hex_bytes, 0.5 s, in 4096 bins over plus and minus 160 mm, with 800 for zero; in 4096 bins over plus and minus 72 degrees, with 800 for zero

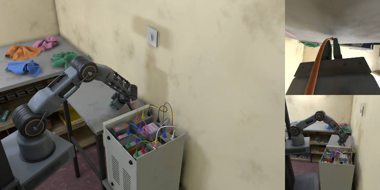R -163 935 1317, -57 71 40, -36 23 -91, 9. Camera 968, 0 55 84, 100 -1 0

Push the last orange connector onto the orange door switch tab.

6B89703D38089D4605FFF
